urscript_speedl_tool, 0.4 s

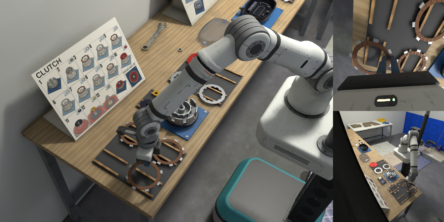R -45 1055 638, -1 100 0, 20 0 98, 12. Base. Camera 1118, 1 77 63, 100 -2 0

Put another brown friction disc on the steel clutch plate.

speedl(in_tool([-0.046, 0.211, -0.074, 0.00, 0.01, -0.02]), a=5)
rq_move(255)
set_base([0.001, 0.000, 0.000])
